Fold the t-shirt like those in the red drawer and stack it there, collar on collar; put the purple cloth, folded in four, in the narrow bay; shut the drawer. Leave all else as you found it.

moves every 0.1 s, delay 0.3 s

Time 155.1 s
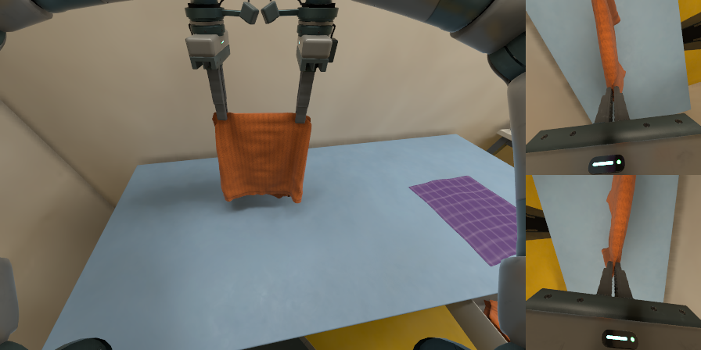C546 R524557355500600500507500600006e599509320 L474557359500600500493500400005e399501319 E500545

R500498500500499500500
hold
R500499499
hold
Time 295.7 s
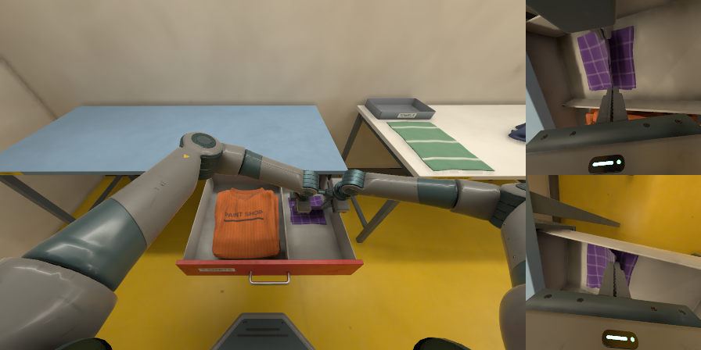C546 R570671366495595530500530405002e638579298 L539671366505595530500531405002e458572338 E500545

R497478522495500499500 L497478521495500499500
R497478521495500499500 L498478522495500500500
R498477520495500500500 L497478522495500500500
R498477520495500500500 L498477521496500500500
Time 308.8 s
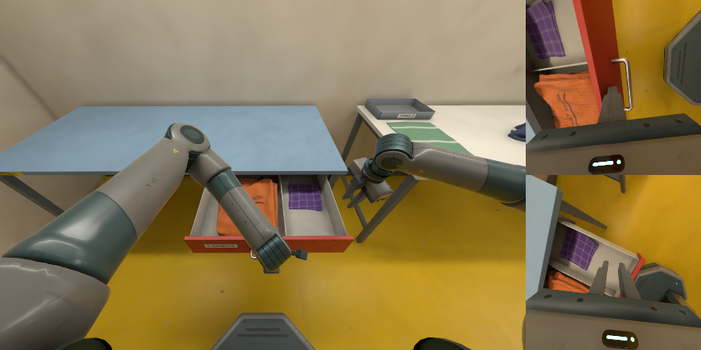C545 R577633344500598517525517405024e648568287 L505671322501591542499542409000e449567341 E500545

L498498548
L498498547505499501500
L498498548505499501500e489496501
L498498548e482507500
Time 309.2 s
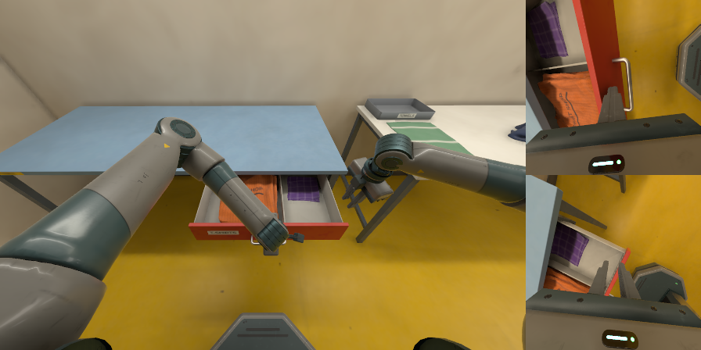C545 R577633344500598517525517405024e648568287 L506671336502589546499546411000e445564341 E500545

L498498548505500500500
L498498547505500500500
L498498547505500500500
L498498547505499500500
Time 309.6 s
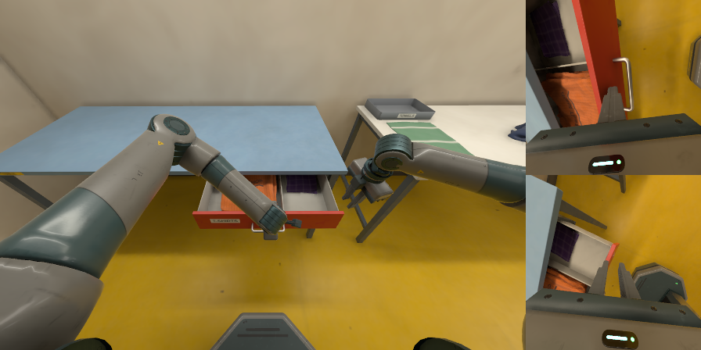C545 R577633344500598517525517405024e648568287 L506671350501587549499549413000e441562342 E500545

L498498548
L498498548505500500500e500499500
L498498548e501499500
L498498547505500500500e503500500
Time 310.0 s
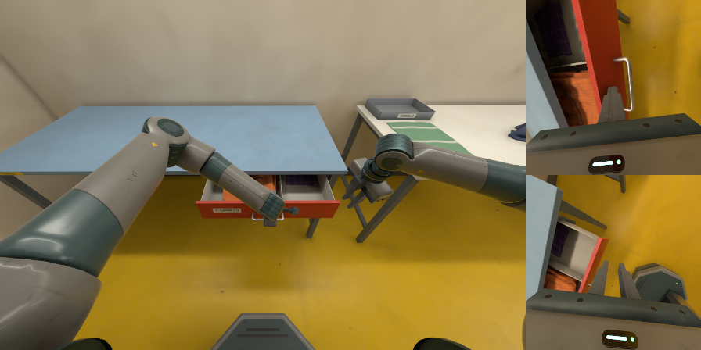C545 R577633344500598517525517405024e648568287 L506671364501585552499552415000e438564342 E500545

L499497547505499500500e500505499
L499497546505499500500e496515498
L498497544
L498497541504500500500
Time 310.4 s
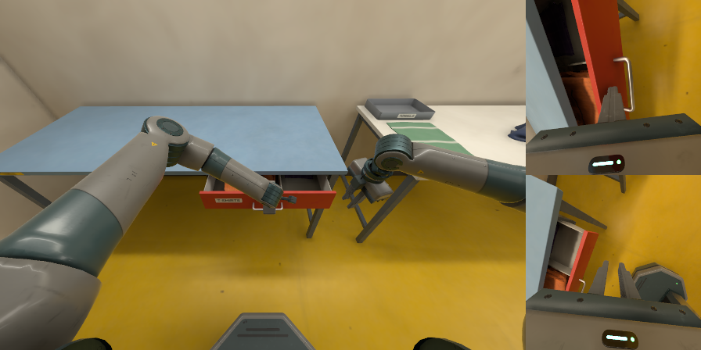C545 R577633344500598517525517405024e648568287 L506671378501583555498555417000e437563341 E500545

L498498535504500500500
L498498531
L499498525503500500500
L499498520
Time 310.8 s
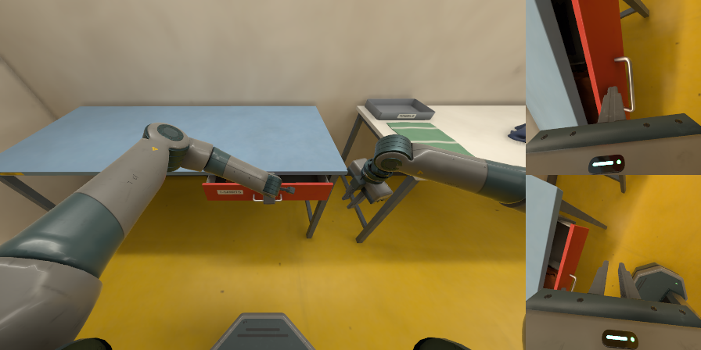C545 R577633344500598517525517405024e648568286 L507672391501582558499558418000e437567341 E500545

L499498515502500500500
L499498511
L499498507
hold
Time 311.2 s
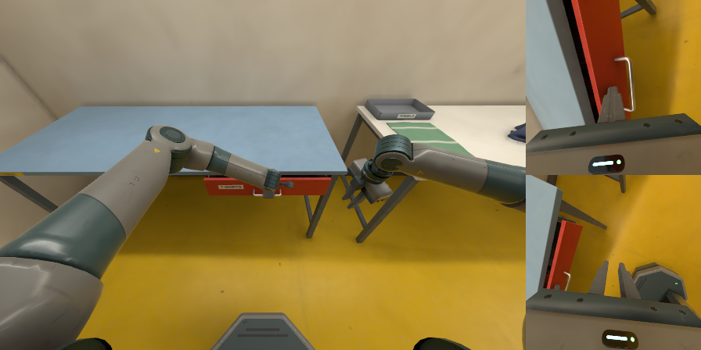C545 R577633344500598517525517405024e648568286 L507672399501580559498559420000e438569341 E500545

hold
hold
hold
L499498504502500500500
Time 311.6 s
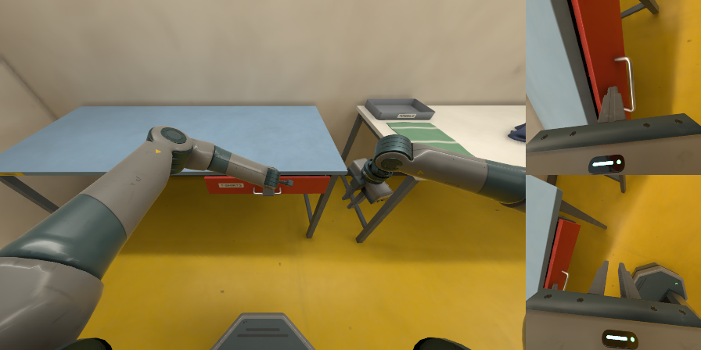C546 R577633344500598517525517405024e648568286 L507671402501580560498560420000e438569341 E500545

L499498508
L499498511
L499498511
L499498510
L499498509
L499498507
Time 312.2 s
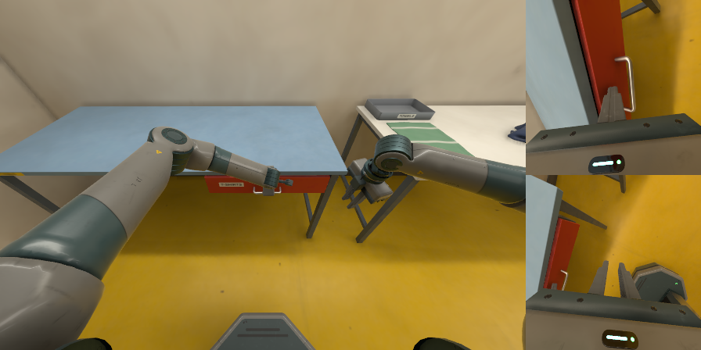C545 R577633344500598517525517405024e648568286 L507672403501579561498561421000e439570341 E500545

L500499505501500499500
hold
hold
hold
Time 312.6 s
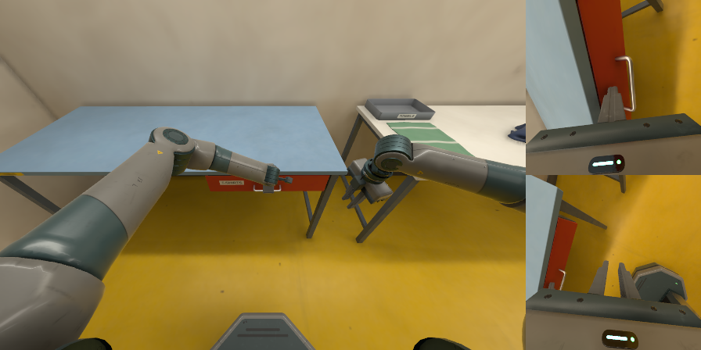C545 R577633344500598517525517405024e648568286 L506671406501579561498561421000e439570340 E500545

hold
L500493493e499493501
L500486482501500500500
L500478472500500500500
L500473465498500500500
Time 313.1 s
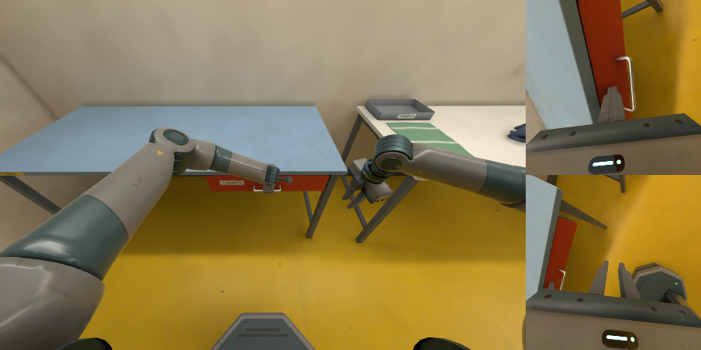C545 R577633344500598517525517405024e648569287 L507671407501579561499561421000e439570341 E500545

L499469466496500500500
L499469471495500500500
L499477479
hold
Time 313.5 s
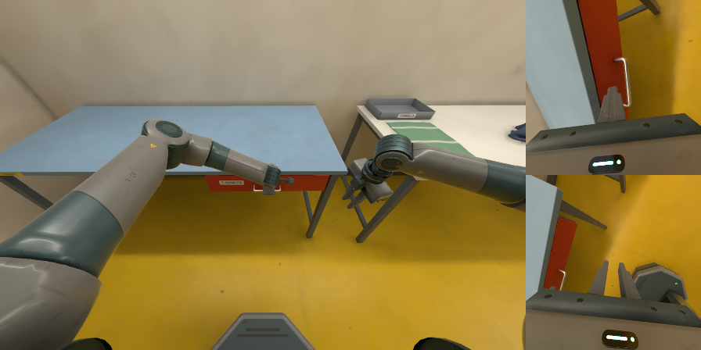C546 R577633344500598517525517405024e648568286 L507665399501579561499561421000e437565341 E500545

L499494494
hold
hold
hold
